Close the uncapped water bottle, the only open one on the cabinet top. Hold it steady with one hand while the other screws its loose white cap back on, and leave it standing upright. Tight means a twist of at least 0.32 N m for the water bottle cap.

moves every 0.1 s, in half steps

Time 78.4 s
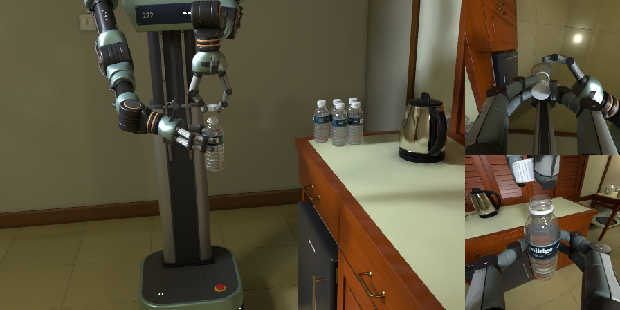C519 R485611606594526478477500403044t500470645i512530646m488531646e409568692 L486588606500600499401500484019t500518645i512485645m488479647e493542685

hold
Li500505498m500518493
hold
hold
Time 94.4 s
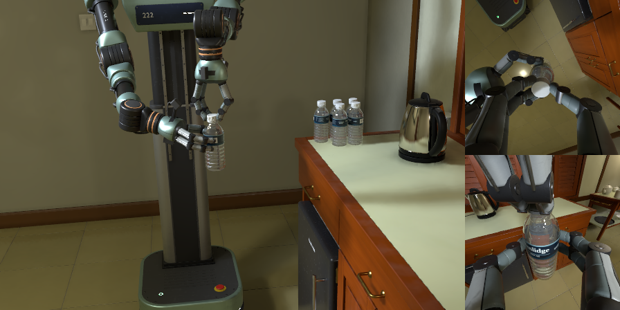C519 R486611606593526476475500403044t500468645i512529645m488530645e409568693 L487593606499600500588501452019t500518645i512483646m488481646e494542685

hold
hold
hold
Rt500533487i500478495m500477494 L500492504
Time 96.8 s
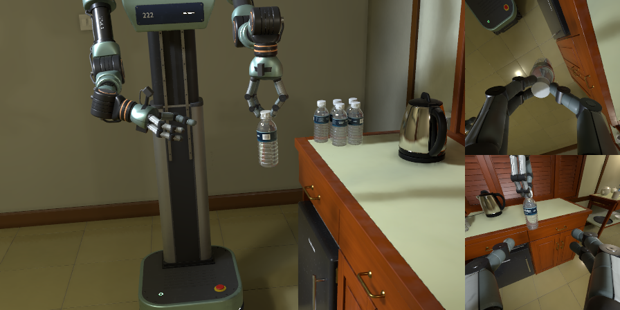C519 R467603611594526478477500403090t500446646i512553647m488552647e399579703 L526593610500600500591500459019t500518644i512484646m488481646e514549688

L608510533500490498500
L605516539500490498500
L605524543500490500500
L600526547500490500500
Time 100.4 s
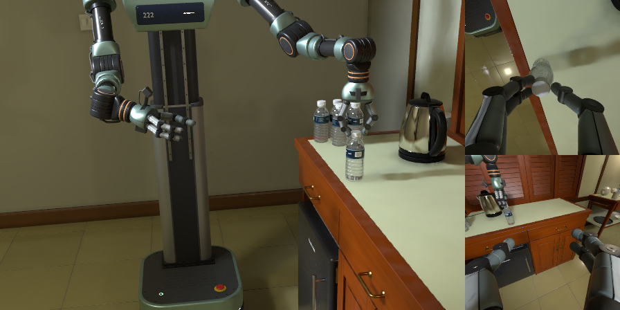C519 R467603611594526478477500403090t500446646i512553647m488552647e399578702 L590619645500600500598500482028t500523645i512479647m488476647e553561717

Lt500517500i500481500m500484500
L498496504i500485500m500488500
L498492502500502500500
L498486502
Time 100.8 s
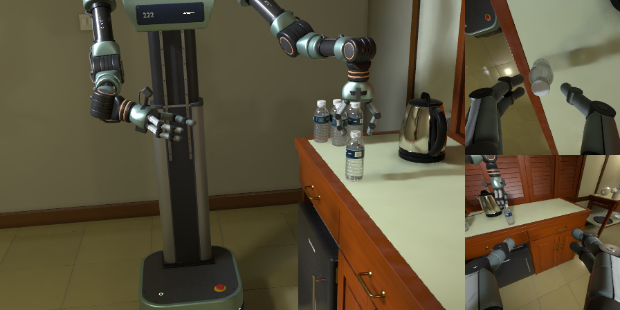C519 R467603611594526478477500403090t500446646i512553647m488552647e399578702 L590619645500600500598500481058t500538645i512463647m488463647e553560717

L498474502500502500500i500499500
L496464504
L496456504
L498452504
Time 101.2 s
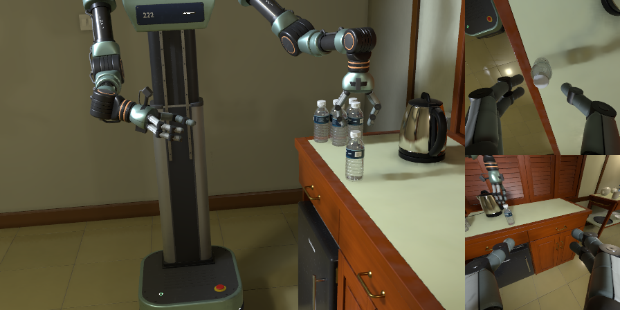C519 R467603611594526478477500403090t500446646i512553647m488552647e399578702 L590611646500600500598500480059t500539645i512462647m488463647e555560717

L498450502
L498452502
L498462502
L498476502
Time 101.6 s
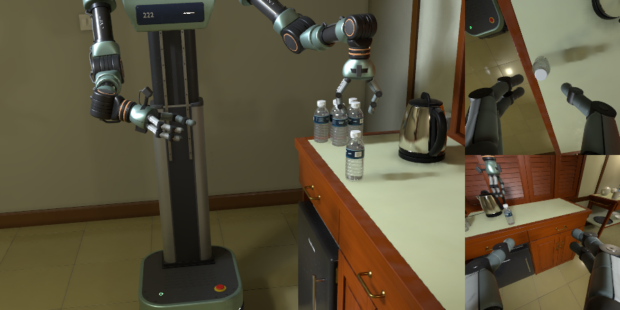C519 R467603611594526478477500403090t500446646i512553647m488552647e399578702 L590603645500600500598500480059t500539645i512462647m488463647e556558717

L496488502
hold
hold
hold
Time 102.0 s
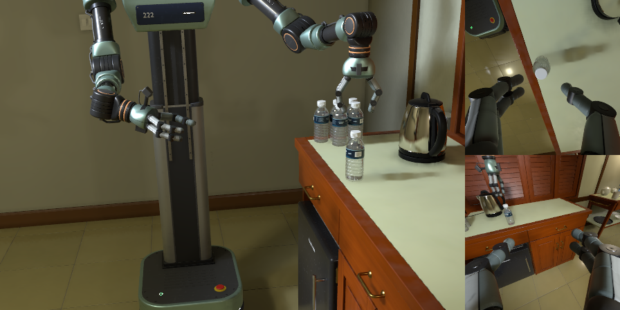C519 R467603611594526478477500403090t500446646i512553647m488552647e399578702 L590602645500600500598500480059t500539645i512462647m488463647e556557717

hold
hold
L498498502
hold
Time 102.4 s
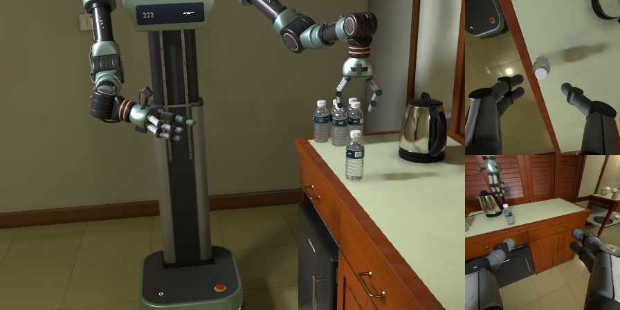C519 R467603611594526478477500403090t500446646i512553647m488552647e399578702 L590602645500600500598500480059t500539645i512462647m488463647e556557717

hold
hold
hold
L498498504
done
